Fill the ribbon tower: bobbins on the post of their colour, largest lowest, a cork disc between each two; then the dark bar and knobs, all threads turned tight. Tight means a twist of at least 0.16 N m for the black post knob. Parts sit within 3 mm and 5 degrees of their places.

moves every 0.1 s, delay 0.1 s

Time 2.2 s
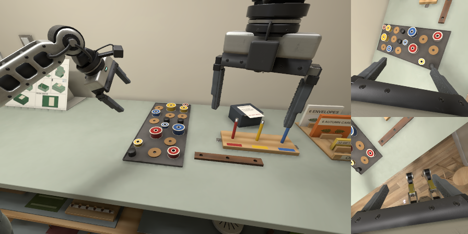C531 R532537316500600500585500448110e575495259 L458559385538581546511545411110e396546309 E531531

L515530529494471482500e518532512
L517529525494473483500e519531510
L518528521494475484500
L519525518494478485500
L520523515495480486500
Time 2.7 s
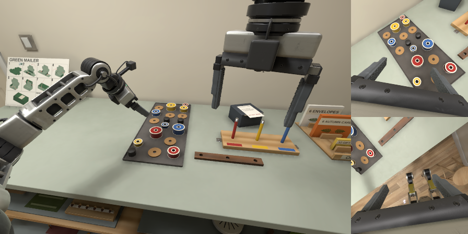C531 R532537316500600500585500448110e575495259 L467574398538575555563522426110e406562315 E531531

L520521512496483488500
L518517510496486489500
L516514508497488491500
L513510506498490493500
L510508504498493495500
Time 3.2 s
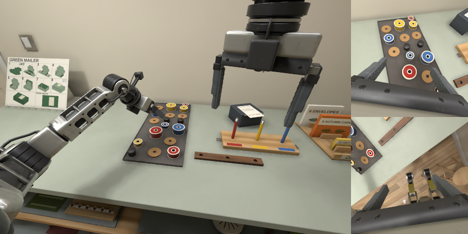C531 R532537316500600500585500448110e575495259 L477583403537572559583504444110e415570317 E531531

L507505502499496496500
L504503501
hold
L500500500500500500500
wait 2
L500511499500500500460
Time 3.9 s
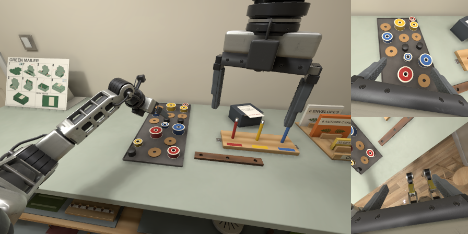C531 R532537316500600500585500448110e575495259 L479585403537571560585500448110e417572317 E531531

L500521500500500500460
L500524500500500500469
L500520500
L500512500
hold
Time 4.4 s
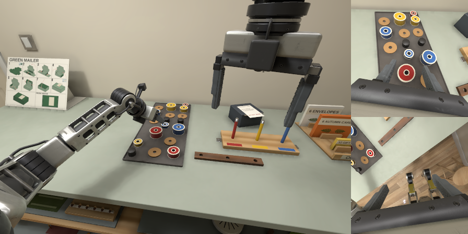C531 R532537316500600500585500448110e575495259 L479595403537571560585500448065e416575315 E531531

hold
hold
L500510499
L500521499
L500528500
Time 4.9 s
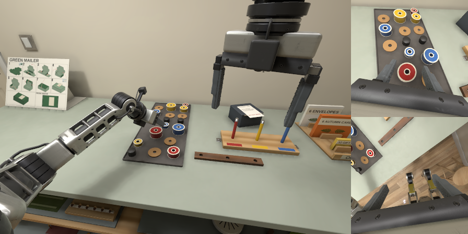C531 R532537316500600500585500448110e575495259 L479599403537571560585500448065e416576314 E531531

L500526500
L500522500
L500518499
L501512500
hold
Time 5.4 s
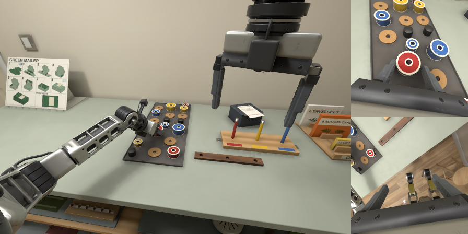C531 R532537316500600500585500448110e575495259 L479610403537571560585500448065e417580312 E531531

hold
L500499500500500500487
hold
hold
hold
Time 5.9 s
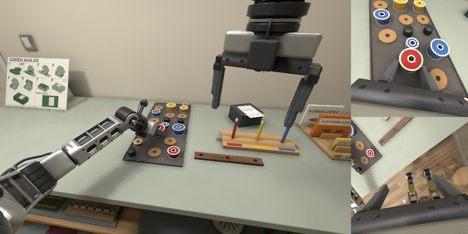C531 R532537316500600500585500448110e575495259 L479609403537571560585500448053e417580312 E531531

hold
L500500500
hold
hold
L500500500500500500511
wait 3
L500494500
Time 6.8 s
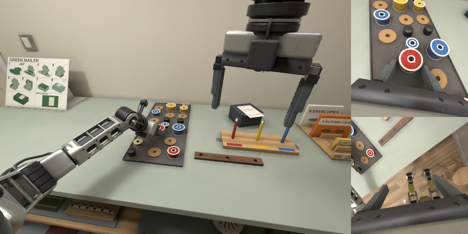C531 R532537316500600500585500448110e575495259 L479609403537571560585500448064e417580312 E531531

L500484500
L500478500
L500479500
L500484501
hold
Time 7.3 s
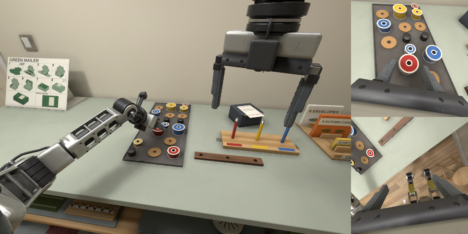C531 R532537316500600500585500448110e575495259 L479600403537571560585500448064e416576314 E531531

L500499500
hold
hold
L505504509
L510507516
L508506512
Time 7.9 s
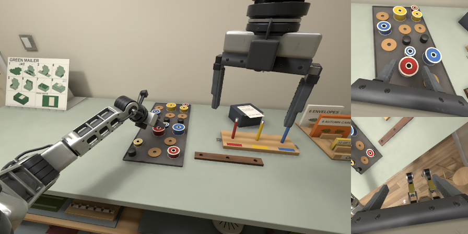C531 R532537316500600500585500448110e575495259 L481601407537571560585500448064e420577316 E531531

hold
hold
hold
L500510500
L500519499
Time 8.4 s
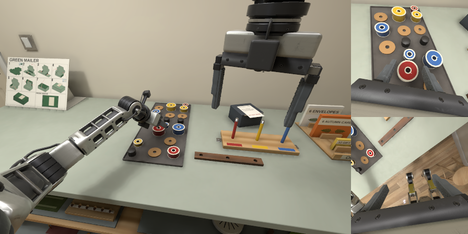C531 R532537316500600500585500448110e575495259 L481603408537571560585500448064e421578316 E531531

L500519499
L500513500
L500507500
hold
hold
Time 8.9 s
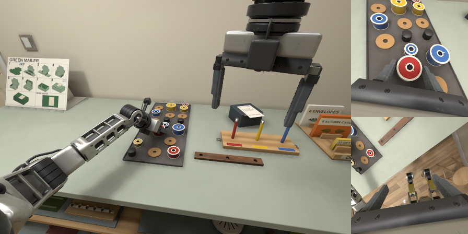C531 R532537316500600500585500448110e575495259 L481609407537571560585500448064e422580315 E531531

L500500500500500500488
hold
hold
hold
L500500500500500500493
L500500500500500500504
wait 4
L501485500
L505470499500501500500
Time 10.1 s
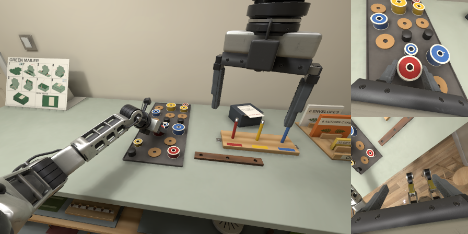C531 R532537316500600500585500448110e575495259 L482607407537571560585500448057e421579315 E531531

L518464496500504500500
L533467492500507500500
L543471490500508500500
L547474488500508500500
L548478486499507500500
